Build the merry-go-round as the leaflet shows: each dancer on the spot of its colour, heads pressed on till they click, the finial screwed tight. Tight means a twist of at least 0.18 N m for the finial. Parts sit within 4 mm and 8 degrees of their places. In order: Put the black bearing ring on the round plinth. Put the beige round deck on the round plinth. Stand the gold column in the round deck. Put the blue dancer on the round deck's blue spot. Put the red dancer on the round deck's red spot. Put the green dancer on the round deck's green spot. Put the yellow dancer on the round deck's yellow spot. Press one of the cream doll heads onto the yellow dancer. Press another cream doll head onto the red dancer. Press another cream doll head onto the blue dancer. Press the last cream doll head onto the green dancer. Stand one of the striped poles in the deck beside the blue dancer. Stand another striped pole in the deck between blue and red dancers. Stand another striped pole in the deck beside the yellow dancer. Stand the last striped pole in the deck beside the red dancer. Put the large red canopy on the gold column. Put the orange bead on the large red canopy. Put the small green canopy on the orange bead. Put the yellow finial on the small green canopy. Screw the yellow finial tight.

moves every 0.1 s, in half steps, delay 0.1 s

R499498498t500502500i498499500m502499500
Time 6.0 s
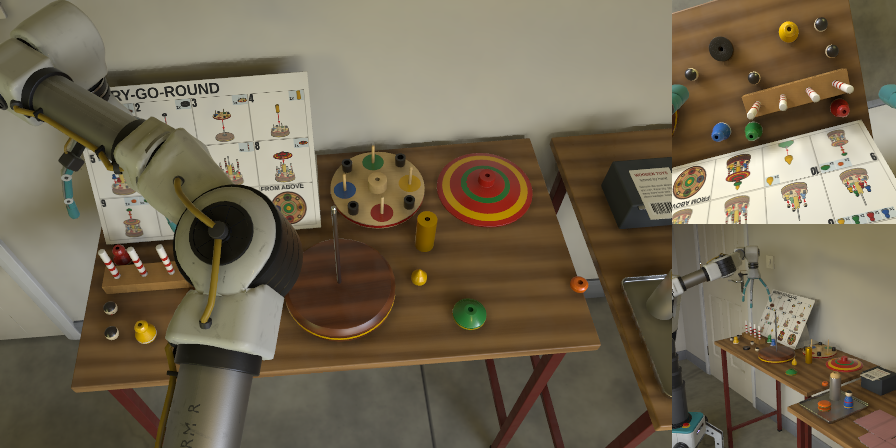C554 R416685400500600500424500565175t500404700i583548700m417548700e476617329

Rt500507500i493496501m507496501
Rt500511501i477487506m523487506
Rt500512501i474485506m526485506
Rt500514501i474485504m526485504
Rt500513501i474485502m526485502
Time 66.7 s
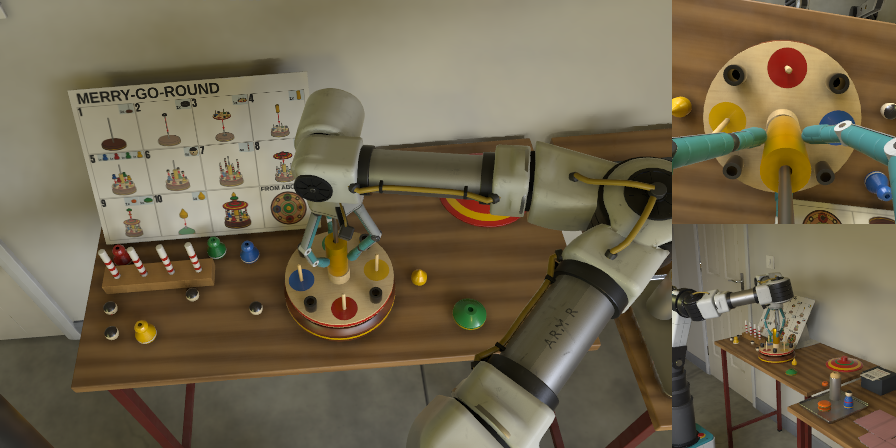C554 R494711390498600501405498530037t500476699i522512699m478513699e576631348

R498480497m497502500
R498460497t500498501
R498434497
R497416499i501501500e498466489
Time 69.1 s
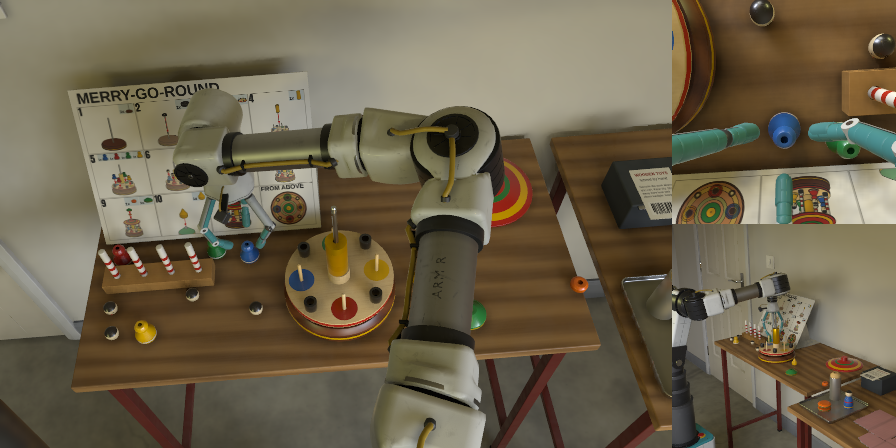C554 R451729410500600500413500549048t500469700i526515699m474515699e532635372

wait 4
R499498498
hold
hold
R499508498
R500520496
R500534496e491516505
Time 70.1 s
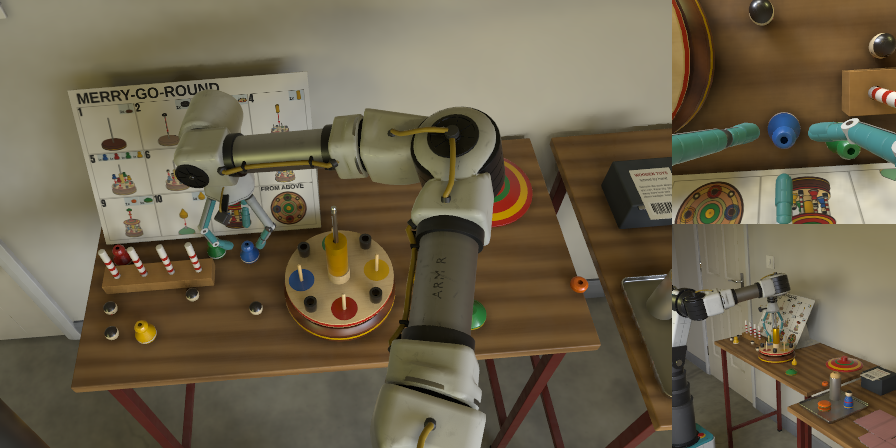C554 R451729410500600500413500548048t500469700i526515699m474515699e532636372

R500542496
R499538498
R499528498500502500500
R499516498
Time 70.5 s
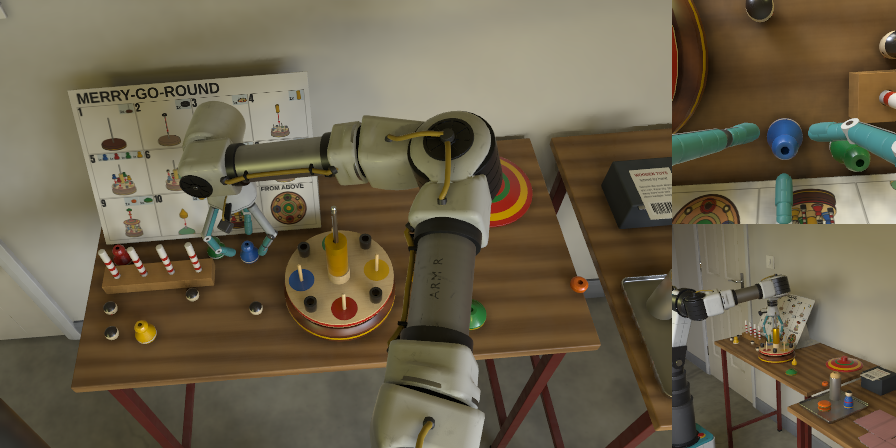C554 R451735410500600500413500548048t500469700i526515699m474515699e531638372

hold
hold
hold
hold
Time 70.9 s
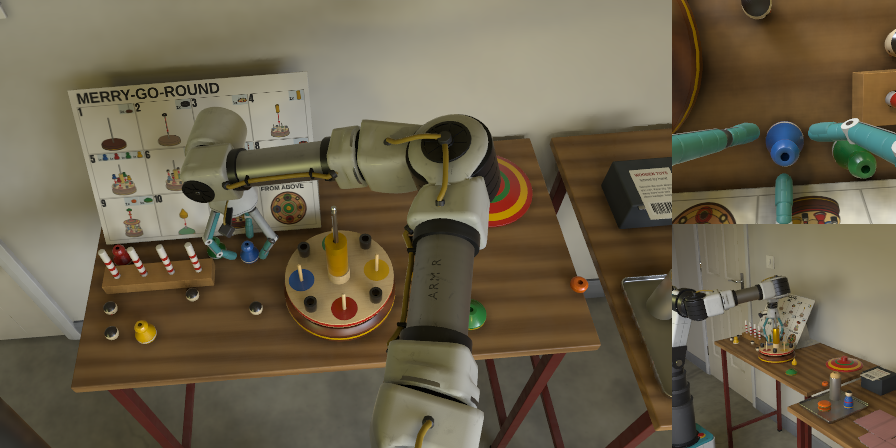C554 R451738410500600500413500549048t500469700i526515699m474515699e531639372

Rt500506500i496497501m504498501
Rt500511500i491495501m509495501
Rt500512500i490494500m510494500
Rt500512500i489493500m511493500
Rt500503499i496497499m504498499
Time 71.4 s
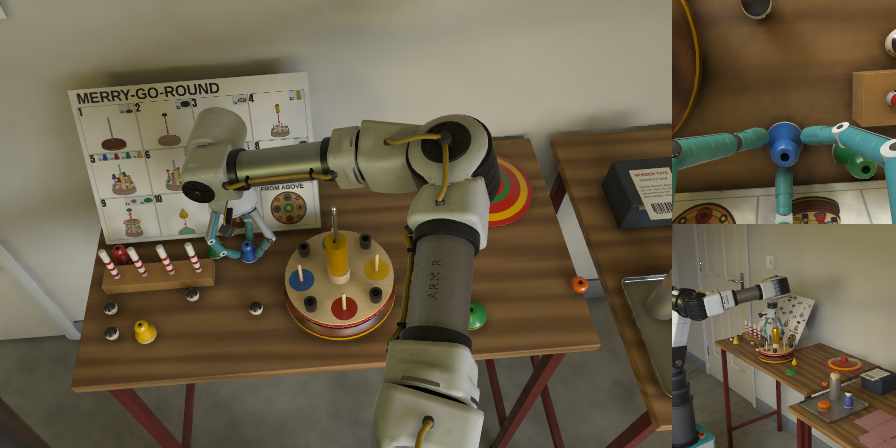C554 R451738410500600500413500549028t500480700i518511700m482510700e531639372

Rt500507498i490495497m509495497
Rt500507497i490495496m509495496
Rt500508498i490494497m510494497
R498490497t500508498i489493496m511494496
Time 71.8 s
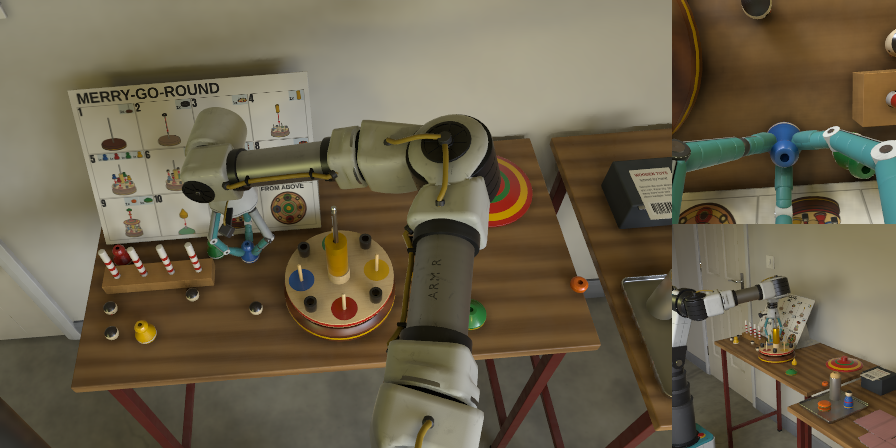C554 R451738410500600500413500549015t500486699i513507699m488507699e531639372

R498476497t500509497i487493495m513493495
R505450492t500510497i486492495m514492495
R516420483
R535396469i485492494e546446479
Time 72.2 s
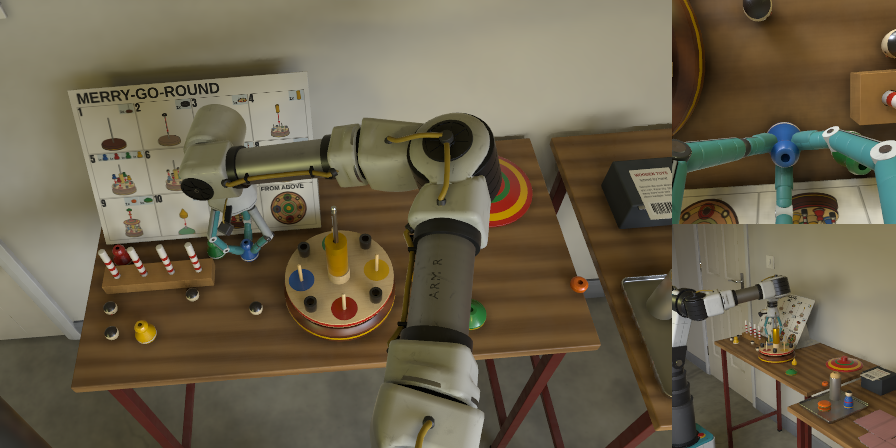C554 R451735410500600500413500549014t500487698i512507699m488507699e532638372

R555388452e566438469
R572390437t500511497i484492494m515492494
R586400426
R593414422
